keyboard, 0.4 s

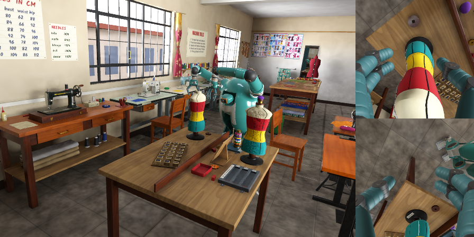R 172 421 2410, -1 100 0, 100 1 7, 59, tips 0 -39 146, 12 38 146, -12 38 147. L 304 384 2025, -8 100 -2, 39 2 -92, 64, tips 0 41 145, 12 -40 147, -12 -40 147. Base. Camera 1492, 1 27 96, 100 -5 0

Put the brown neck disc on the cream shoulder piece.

L> d2 f111 w8 q1 l2
